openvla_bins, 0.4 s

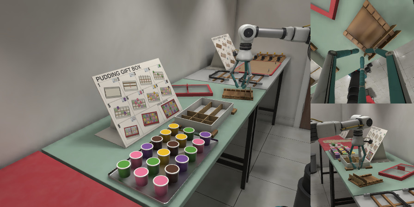R 485 -99 1299, 3 93 36, 99 3 -15, 24, tips 0 -19 199, 16 9 199, -16 9 199. Base. Camera 482, -4 -93 -37

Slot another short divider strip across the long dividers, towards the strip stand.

151 129 152 129 150 136 35 128 128 128 128 128 128 128 128 128 128 128 128
